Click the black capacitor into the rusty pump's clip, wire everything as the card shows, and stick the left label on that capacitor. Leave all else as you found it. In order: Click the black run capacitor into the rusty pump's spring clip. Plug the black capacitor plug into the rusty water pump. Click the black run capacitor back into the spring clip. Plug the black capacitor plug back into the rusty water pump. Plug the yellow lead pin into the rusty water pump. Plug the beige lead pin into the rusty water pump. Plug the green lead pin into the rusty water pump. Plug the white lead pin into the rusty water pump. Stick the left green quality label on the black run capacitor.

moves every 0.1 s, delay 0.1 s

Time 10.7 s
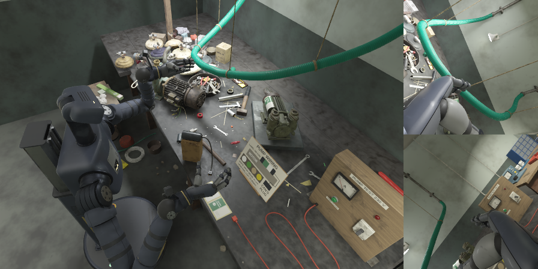C547 R499696387535490593593488464096t515488623i521606624m504606625r487607622l472604602e424764310 L472671520595484472469480407096t515512623i521394624m504394625r487393622l472396602e408747540

hold
R500498500 L500498500
R500492500e500492500 L500492500e500492500
R500485500e499484500 L500485500e499485500
R499478500e500479500 L499478500e500479500
R499474500e503476500 L499474500e503475500
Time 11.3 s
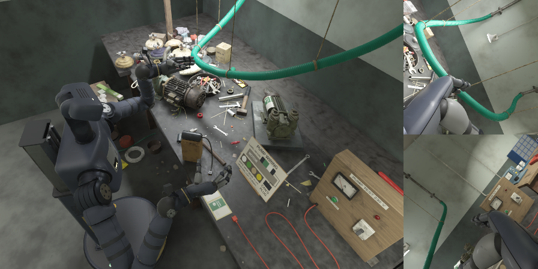C547 R499690387535490593593488464096t515488623i521606624m504606625r487607622l472604602e424758310 L472665520595484472469480407096t515512623i521394624m504394625r487393622l472396602e408741540

R500475500e503476500 L500475500e503475500
R500477500e502478500 L500477500e501477500
R500479500e500479500 L500479500e500479500
R500479500e499479500 L500479500e499480500
R500479500e500479500 L500479500e500479500
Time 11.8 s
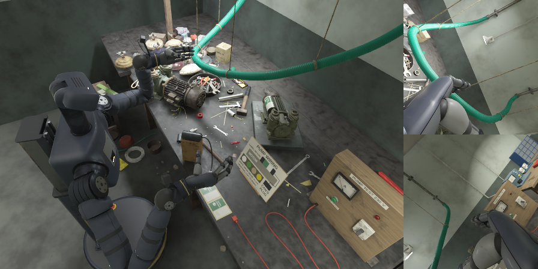C547 R499677387535490593593488464096t515488623i521606624m504606625r487607622l472604602e425746310 L472652520595484472469480407096t515512623i521394624m504394625r487393622l472396602e409728540

R500480500e500480500 L500480500e500480500
R500481500e499481500 L500481500e499481500
R500482500e497482500 L500483500e498482500
R499487500e495485500 L499487500e496487500
hold
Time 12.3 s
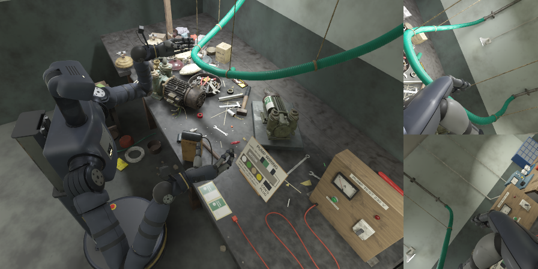C547 R499667387535490593593488464096t515488623i521606624m504606625r487607622l472604602e424735310 L472642520595484472469480407096t515512623i521394624m504394625r487393622l472396602e408718540

hold
hold
hold
hold
hold
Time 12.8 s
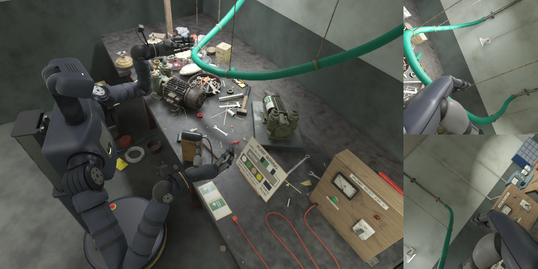C547 R499667387535490593593488464096t515488623i521606624m504606625r487607622l472604602e424735310 L472642520595484472469480407096t515512623i521394624m504394625r487393622l472396602e408718540

B500500495
B500500487
B500500477
R500500498 B500500468
L501499498 B500500459
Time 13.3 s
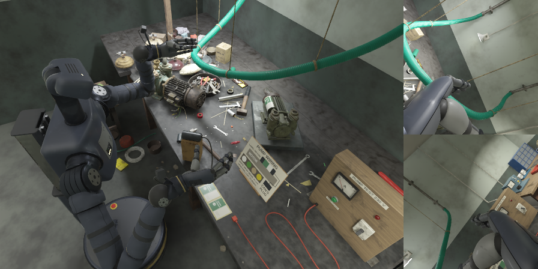C547 R497667378541490591590488458096t515488623i521606624m504606625r487607622l472604602e417735306 L478642513593484466463480409096t515512623i521394624m504394625r487393622l472396602e415718536

B500500451
B500500444
R500499499 B500500437
R499499499 B500500432
B500500428
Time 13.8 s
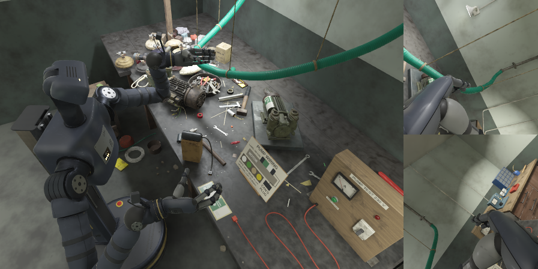C547 R484667349560490580579488439096t515488623i521606624m504606625r487607622l472604602e390735296 L497642484583484446444480419096t515512623i521394624m504394625r487393622l472396602e440718521

R499500499 L500500499 B500500424
L500500499 B500500421
B500500420
B500500420
B500500421
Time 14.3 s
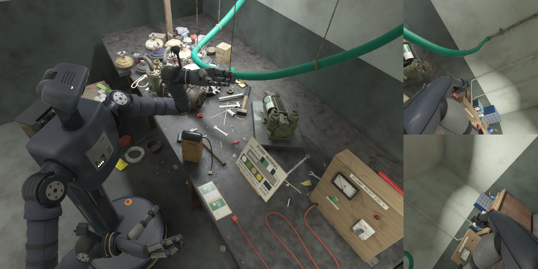C547 R458667314581490558557488419096t515488623i521606624m504606625r487607622l472604602e352735292 L510642440563484424423480440096t515512623i521394624m504394625r487393622l472396602e468718492

B500500423
B500500426
B500500431
B500500436
B500500442
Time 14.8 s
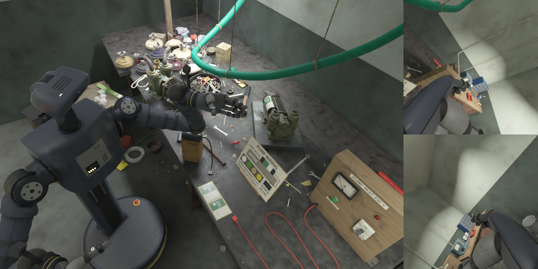C547 R426667291593490534533488406096t515488623i521606624m504606625r487607622l472604602e318735299 L510642398540484410409480463096t515512623i521394624m504394625r487393622l472396602e484718460

R501500501 B500500449
L500500502 B500500457
B500500465
B500500474
R501499501 B500500483
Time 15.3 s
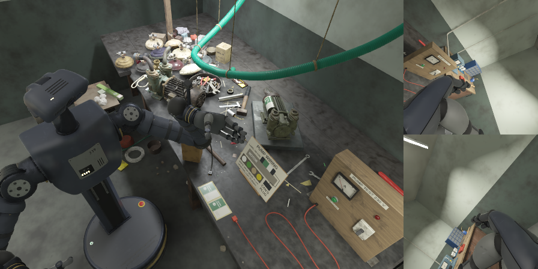C547 R406667283598490519518488402096t515488623i521606624m504606625r487607622l472604602e301735307 L505642375526484405405480478096t515512623i521394624m504394625r487393622l472396602e489718440

L501500502 B500500492
R501500501 B496500498
R501500501 B487500501
B476500501
B465500501
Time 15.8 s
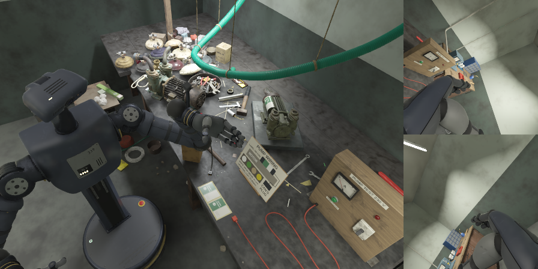C547 R402668286598490518517488402096t515488623i521606624m504606625r487607622l472604602e296735312 L502642377524485404404480479096t515512623i521394624m504394625r487393622l472396602e485718443

B456500501
B448500501
B442500501
L499499501 B437500501
B435500501
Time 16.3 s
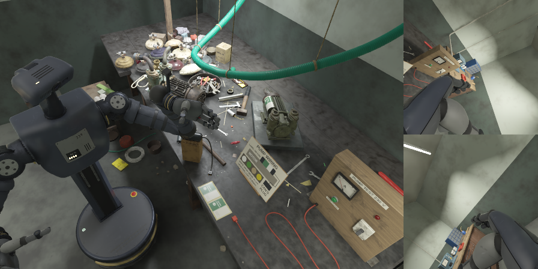C547 R382667308598490518517488402096t515488623i521606624m504606625r487607622l472604602e277735333 L482642399525484404404480479096t515512623i521394624m504394625r487393622l472396602e465718465

B434500500
B435500500
B439500501
B444500501
B451500501
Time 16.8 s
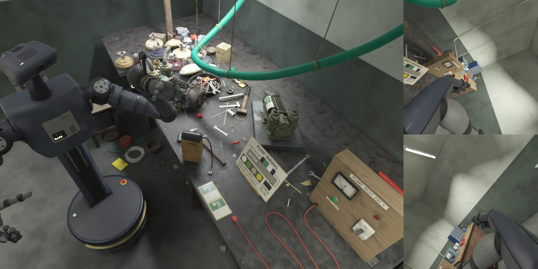C547 R358667334598490518517488402096t515488623i521606624m504606625r487607622l472604602e254735358 L458641426525484404404480478096t515512623i521394624m504394625r487393622l472396602e442718490

B459500500
B468500500
B479500500
B490500500
B498500502
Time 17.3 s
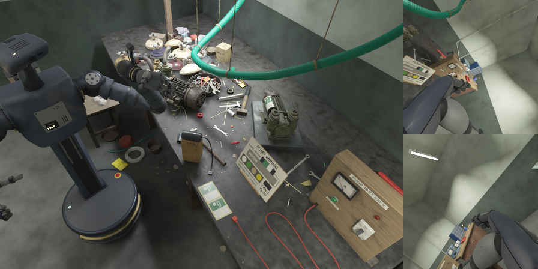C547 R347667346598490518517488402096t515488623i521606624m504606625r487607622l472604602e243735370 L448641437525484404404480478096t515512623i521394624m504394625r487393622l472396602e432718502

B502500508
B503500516
B503500524
R500499502 L500500503 B504500531
B505500537
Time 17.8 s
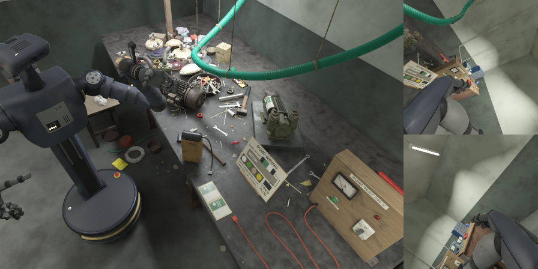C547 R358667347596490525524488404096t515488623i521606624m504606625r487607622l472604602e252735365 L452642446532484406406480472096t515512623i521394624m504394625r487393622l472396602e431718510

R502500500 B506500543
L501500500 B507500550
B508500556
B508500561
B509500566
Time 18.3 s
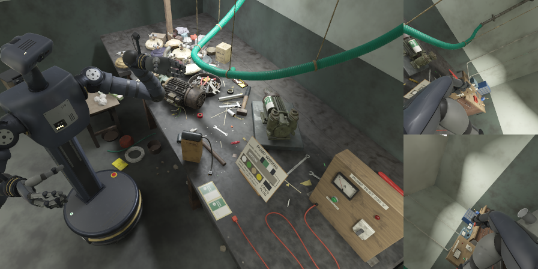C547 R386667358589490543542488410096t515488623i521606624m504606625r487607622l472604602e279735354 L459642473549484414414480454096t515512623i521394624m504394625r487393622l472396602e426718532

R501500501 B510501570
L500500501 B510501574
B510501576
B511501579
B511501581
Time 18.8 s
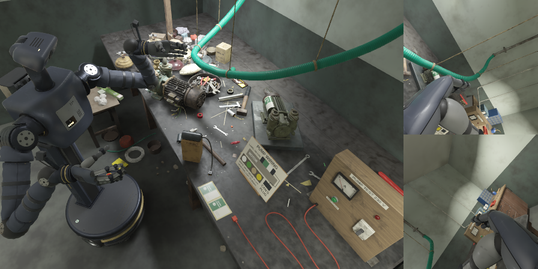C547 R422667384574490567566488426096t515488623i521606624m504606625r487607622l472604602e320735349 L458642515571484432430480431096t515512623i521394624m504394625r487393622l472396602e410718561

B511501582
B512501582
B512501583
B511501582
B511501580
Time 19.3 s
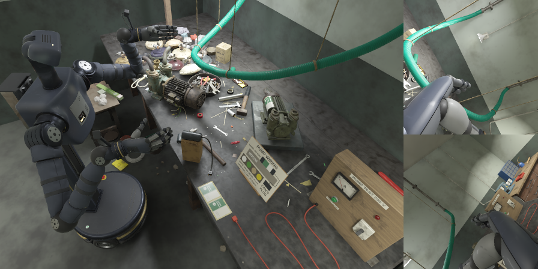C547 R451667422549490587586488450096t515488623i521606624m504606625r487607622l472604602e365735358 L445642558589484458455480413096t515512623i521394624m504394625r487393622l472396602e384718587

B511501577
B510501574
B509501571
B509501567
B509501562
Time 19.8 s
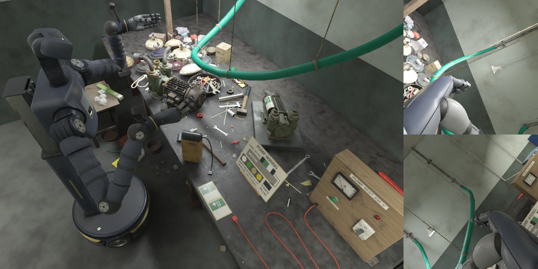C547 R466667462523490597596488476096t515488623i521606624m504606625r487607622l472604602e401735376 L422642591597484484481480404096t515512623i521394624m504394625r487393622l472396602e356718602

B508501557
R500500499 L501500499 B507501552
B506501546
B505501539
B504500532
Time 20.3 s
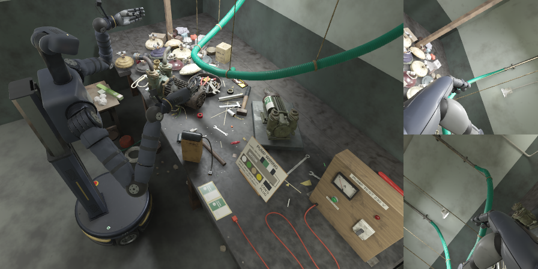C547 R469667491504490599599488495096t515488623i521606624m504606625r487607622l472604602e422735394 L401642609599484503500480402096t515512623i521394624m504394625r487393622l472396602e334718607

R500500498 B504500525
L501500499 B503500519
B501500512
hold
R499499498
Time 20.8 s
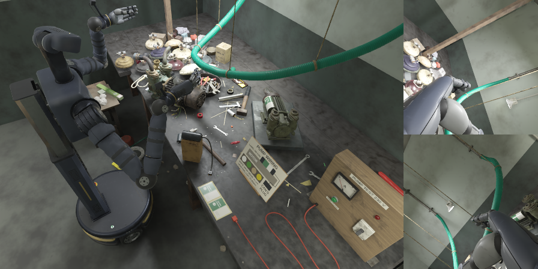C547 R469667500498490599599488501096t515488623i521606624m504606625r487607622l472604602e428735401 L394642614598484509506480402096t515512623i521394624m504394625r487393622l472396602e327718608

L500499499
hold
hold
hold
hold
hold
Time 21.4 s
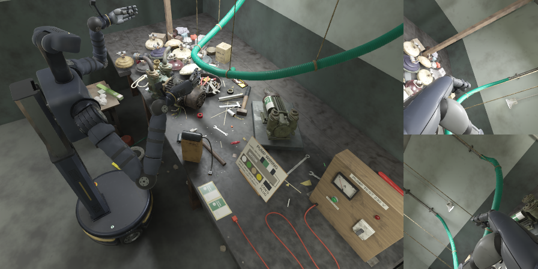C547 R469667500498490599599488501096t515488623i521606624m504606625r487607622l472604602e427735400 L394642614598484509506480402096t515512623i521394624m504394625r487393622l472396602e328718608

Rr500498500
Ri501500500m501500500r500475500l501490505
Ri502500500m502500500r501445484l504460505
Ri502500500r502441459l507438483
Rr502462446l506448457
Rr501487462l503476456
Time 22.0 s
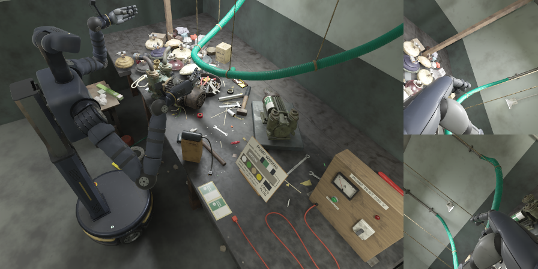C547 R469667500498490599599488501096t515488623i523605624m506606625r489545594l477550598e427735400 L394642614598484509506480402096t515512623i521394624m504394625r487393622l472396602e328718608

Rr501499484l500498473
Rl500500493
Rr500500499l501500498
Rr500500499l501500498 Lr500503501
Rl501500498 Li501500500m501500500r500525500l501510505
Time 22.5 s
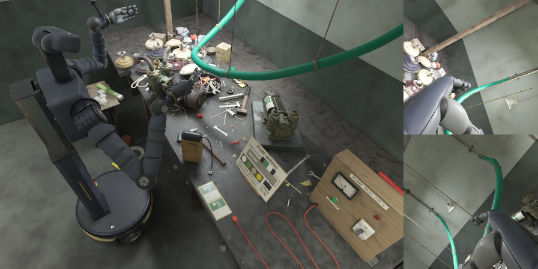C547 R469667500498490599599488501096t515488623i523606624m506606625r490540567l479538561e427735400 L394642614598484509506480402096t515512623i521394624m504394625r487394622l472396602e328718608

Rl500500499 Li502500500m502500500r501555484l504540505
Li502500500r502559458l507562483
Lr502538446l506552457
Lr502512462l503524456
Ll500502473
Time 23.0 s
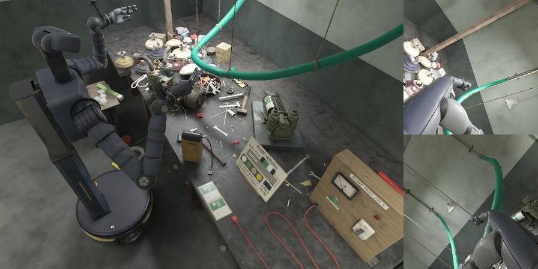C547 R469667500498490599599488501096t515488623i523606624m506606625r490540566l479538560e427735400 L394642614598484509506480402096t515512623i523394624m506394625r490460570l479462569e328718608

Ll500500493
Lr500500499l501500498
R499500500 Ll501500498
R497499501501498501500 Ll500500498
R494498502503496503500 Ll500500499
R492498503504494504500
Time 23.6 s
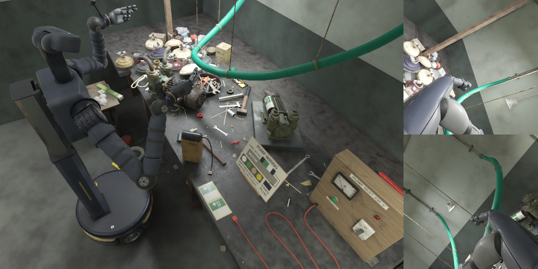C547 R468667500496489599599489503096t515488623i523606624m506606625r490540566l479538560e427735401 L394642614598484509506480402096t515512623i523394624m506394625r490460567l479462560e328718608

R489497503505492505500e499498495 Ll500499500
R487496503506490507500e499496494
R484495503508488509500e498498495
R483494503509486510500e498498495
R482492502510485512500e498497494
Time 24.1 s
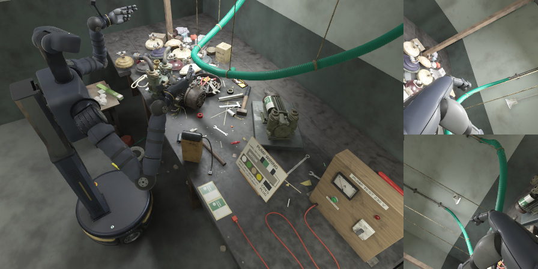C547 R460664502481475595598501520096t515488623i523606624m506606625r490540566l479538560e427734398 L394642614598484509506480402096t515512623i523394624m506394625r490460567l479461560e328718608

R482490499512484514500e498497494
R482488497513483516500e497497493
R483486495514483518500e497496493
R485484492515482520500e497496493
R488484490516481522500e497496492
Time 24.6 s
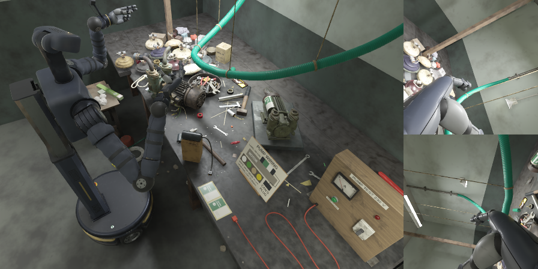C547 R450656499466445576583520552096t515488623i523606624m506606625r490540566l479538560e425733395 L394642614598484509506480402096t515512623i523394624m506394625r490460567l479461560e328718608

R492484488517482524500e497496492
R497483486517482526500e498496493
R503484484517482528500e498496493
R509487483518483531500e497496494
R515490483518484533500e497497494
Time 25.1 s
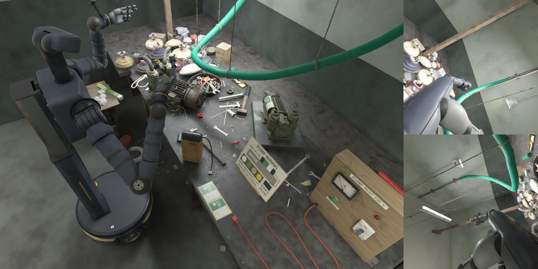C547 R449646490483411542546531584096t515488623i523606624m506606625r490540566l479538560e424730390 L394642614598484509506480402096t515512623i523394624m506394625r490460567l479461560e328718608

R521495484518485534500e497497495
R526501485517486535500e497496494
R531508486516487539500e497495493
R532514488516488539500e497495493
R532522491515490539500e497494493
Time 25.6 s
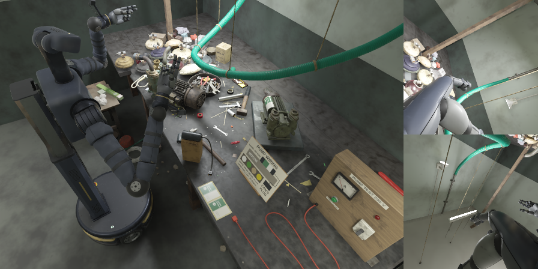C547 R465646481540409514503517599096t515488623i523606624m506606625r490540566l479538560e422727387 L394642614598484509506480402096t515512623i523394624m506394625r490460567l479461560e328718608

R532529494513491540500e497494493
R529536496511493541500e498494494
R524541498510494540500
R519546500509495539500
R513549501507497539500e499492494
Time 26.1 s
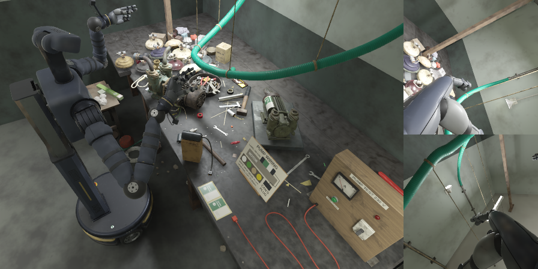C547 R483667478591459508487488598096t515488623i523606624m506606625r490540566l479538560e420724383 L394642614598484509506480402096t515512623i523394624m506394625r490460567l479461560e328718608

R507551501505498538500e499494495
R501551502504498537500e499493495
R495551501502499535500e499493495
R489548500501500533500e499493495
R485545500500500532500e500493496
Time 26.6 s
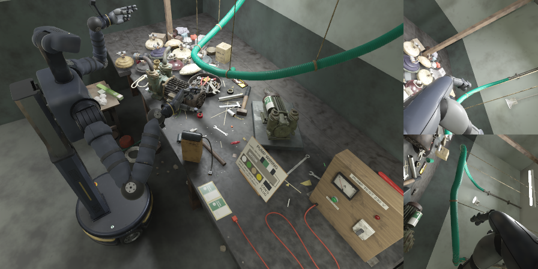C547 R484698479596526509497475597096t515488623i523606624m506606625r490540566l479538560e419721380 L394642614598484509506480402096t515512623i523394624m506394625r490460567l479461560e328718608

R482541499499500529500e499493495
R480537498498500526500e499494496
R479532498498500524500e500495497
R479527498497500522500e501496497
R481523497497500519500
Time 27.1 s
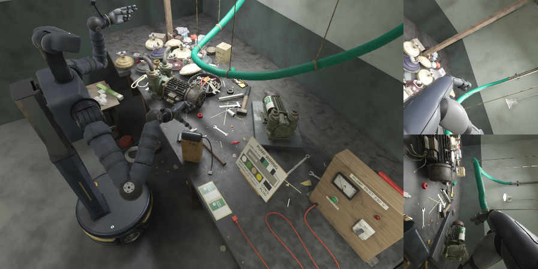C547 R472721478571570508510479597096t515488623i523606624m506606625r490540566l479538560e419719378 L394642614598484509506480402096t515512623i523394624m506394625r490460567l479461560e328718608

R483519497497500516500
R484515497498500513500
R487511497498500510500
R491507497498500507500
R495504499499500505500
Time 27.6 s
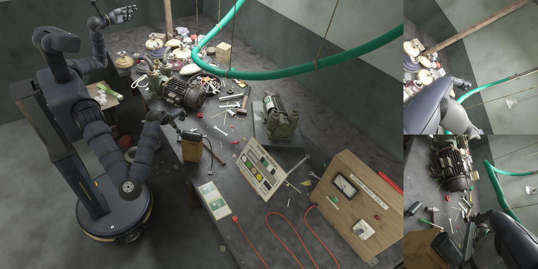C547 R463730476551586504514487598096t515488623i523606624m506606625r490540566l479538560e419716377 L394642614598484509506480402096t515512623i523394624m506394625r490460567l479461560e328718608

R497502500
hold
hold
R505507500t500502501i500497501m500498500 L503504497505502502500t500498501i501503501m500502500
R509514500t500510501i500487501m500490500 L507509494511505504500t500490501i501513501m500510500
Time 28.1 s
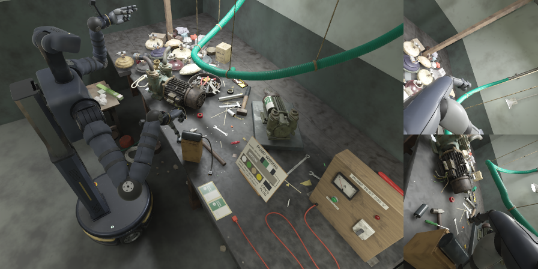C547 R463732476548588504515488598096t515488623i523605624m506606625r490540566l479538560e419717377 L395642613599485507505483402096t515512623i523395624m506394625r490460567l479461560e327719608

R509515501500501500500t500511501i500485501m500488500 L510513492514506506500t500489501i500515501m500512500
R507512501t500514501i501489500m500488500 L510514491515507507500t500486501i500512500m500512500
R503507500t500511500m500489500 L511514490516507507500t500488500i500510500m500512500
Rt500505500i500496500m500495500 L511513490517507506500t500488500i500511500m500512500
Rt500504500m500495500 L511513490517507506500t500488500i500511500m500512500e477505499
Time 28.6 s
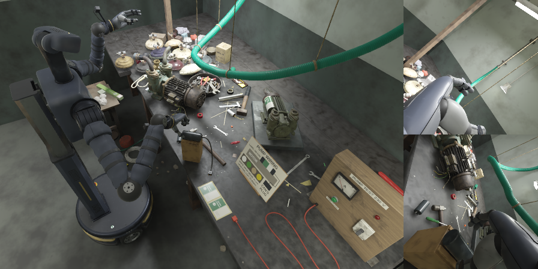C547 R466738476548588503516488598068t515506624i524589626m506589625r490540566l479538560e418719378 L401650607600498492493512401063t515493625i524416626m506414625r490460567l479461560e317725606

Rt500510500i499495500m500496500r500500499l500501499 L510514491516507506500t500489500i500510500m500512500
Rt500502500i500499500m500498500r500501500 L511514491516507507500t500492500i500505500m500505500
Rt500511500i500494500m500494500r500500499l500501499 L511513490516507507500t500498500i500503500m500505500
Rt500496500i500501500m501501500r500500501 L511513490516507506500t500502500m501500500
L511514489516508506500t500493499i500505499m500505499r500500499l500500499
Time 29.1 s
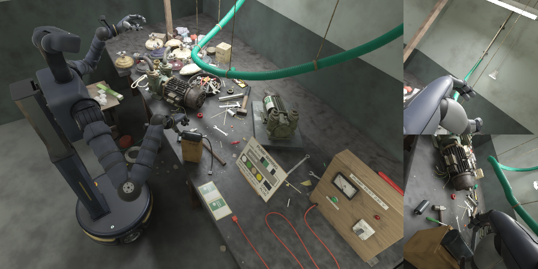C547 R466738476548588503516488598054t515514625i523583626m506583625r490540566l478540559e417719378 L407658602597514481477540411043t515483625i524425626m506424625r490460567l479461560e306725606

Rm500503500l500500501 L511513490516508507500t500498500i500501500m500501500
L511513490516507507500t500492499i500504499m500504499r500500499
L512513490516507506500t500501500i500498500m500499500
L512513489516507506500l501500500
L511513489516507507500r500500501
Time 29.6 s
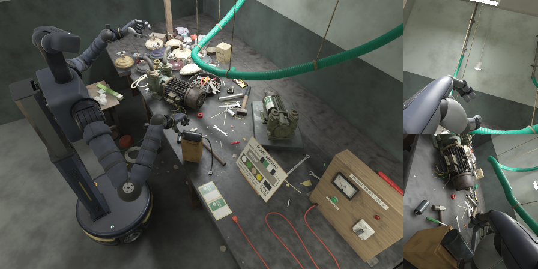C547 R466738476548588503516488598064t515508625i523586626m506586625r490540567l478540560e417719378 L414667595591533475459561432037t515479624i524427625m506426625r490460566l479461559e301719609

L511513489516507507500t500502500
L511513490516507506500
L512513490517507506500
L512513489517507507500
L512513488516507507500
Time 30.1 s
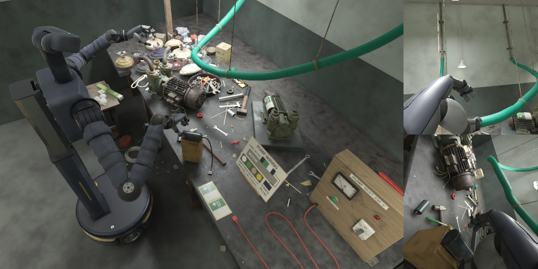C547 R465738476548587503516488598064t515508625i523586626m506586625r490540567l478540560e418719378 L420675590582552477443572460040t515481624i524426625m506426625r490460566l479461559e302711612

L512513488516507507500
L511514489516507507500
L511514489516507506500
L512514488516507506500
L510516488516507507500
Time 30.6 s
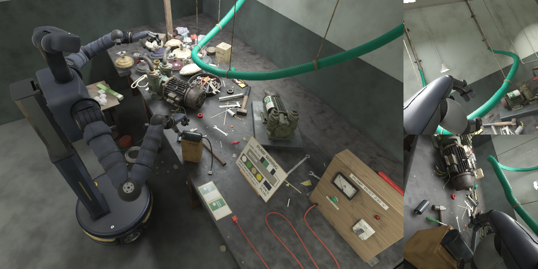C547 R465738476548587503516488598064t515508625i523586626m506586625r490540567l478540560e418719378 L426683583572568486430571491040t515481624i524426625m506426625r490460566l479461559e309707613

L507520489516507507500
R500500500 L504525490516507507500
L500529490516507506500
L496535491516507506500
L493540492516507507500
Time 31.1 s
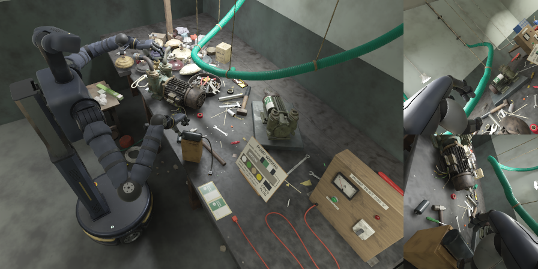C547 R466738476548588503516488598064t515508625i523586626m506586625r490540567l478540560e418719378 L427699578561579500423560522040t515481624i524426625m506426625r490460566l479461559e311706614

L491544492516507507500
L489547492516507507500e491502499
L488548493516507507500
L488548493517507507500
L488549492516507507500
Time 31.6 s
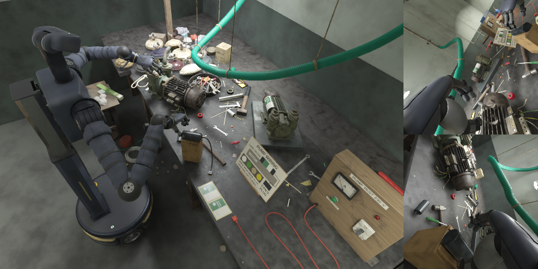C547 R466738476548587503516488598064t515508625i523586626m506586625r490540567l478540560e418719378 L421725575552584518421538548040t515481624i524426625m506426625r490460566l479461559e307708613

L488549492516508507500
L488548493516507507500
L488547493516507506500
L489544493515507506500
L490539494513505505500
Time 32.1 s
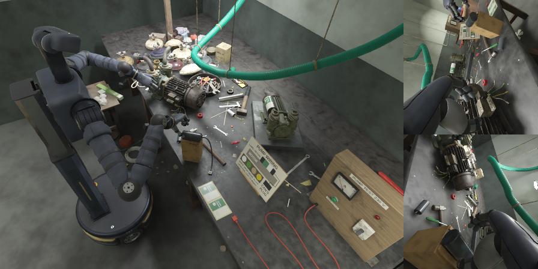C547 R466738476548588503516488598064t515508625i523586626m506586625r490540567l478540560e418719378 L414751572545581537426511566040t515481624i524426625m506426625r490460566l479461559e306715611

L492530495510504504500
L494522496507503504500
L497512498504502502500
hold
hold
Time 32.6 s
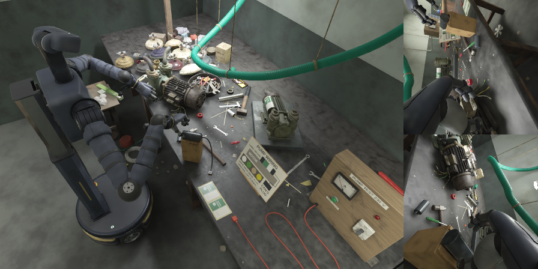C547 R466738476548588503516488598064t515508625i523586626m506586625r490540567l478540560e418719378 L411761570543579544429500570040t515481624i524426625m506426625r490460566l479461559e307719609

hold
R507507499
R514514498
R514515498
R511513499e498508503
R508512500
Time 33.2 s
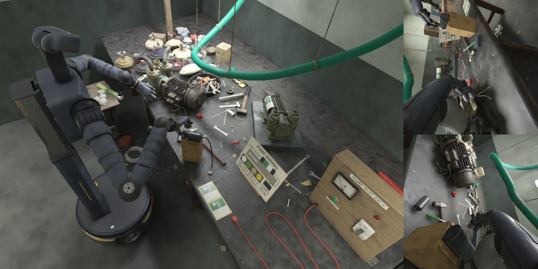C547 R471743475548588503516488598064t515508625i523586626m506586625r490540567l478540560e417722379 L411761570543579544429500570040t515481624i524426625m506426625r490460566l479461559e307719609

R507511500
R506511500
R506511500
hold
R501501501
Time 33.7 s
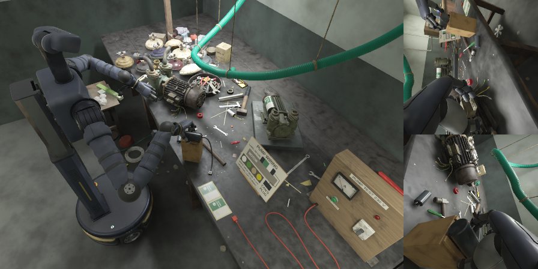C547 R474749475548588503516488598064t515508625i523586626m506586625r490540567l478540560e416724380 L411761570543579544429500570040t515481624i524426625m506426625r490460566l479461559e307719609

hold
hold
Rt500504500i500497500m500496500
Rt500512500i500489500m500488500
Ri500489500m500488500
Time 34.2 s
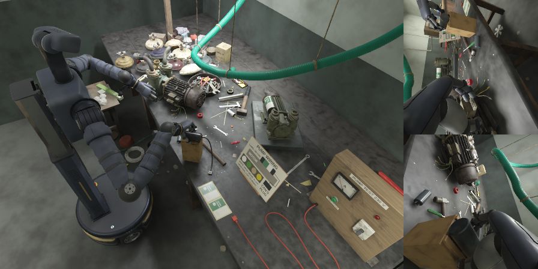C547 R474749476548588503516488598055t515512625i523582626m506582626r490540567l478540560e416724380 L411761570543579544429500570040t515481624i524426625m506426625r490460566l479461559e307719609

Rt500511500i500489500m500488500
Rt500504500i500495500m501500500
Rt500498500i500494500m500502500
Rt501515496i500492498m500492497r500500498l501500499
Rt503533490i499484496m499482494r500500497l501500497
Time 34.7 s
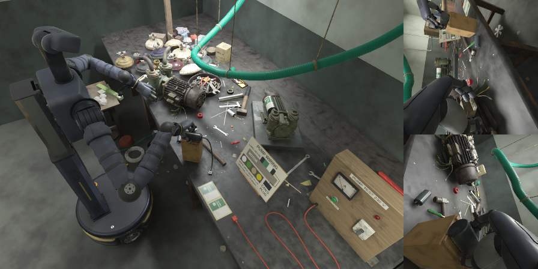C547 R474749476548588503516488598041t515518625i524573626m506574625r490540566l478540560e416724380 L411761570543579544429500570040t515481624i524426625m506426625r490460566l479461559e307719609

Rt505546481i498478493m499477491
Rm499480493r500500497l501500497
Rt505546481i497477493m500478492r500500497
Rr500500497l500500498
Rt504541484i497479494m499480493r500500497l500500498
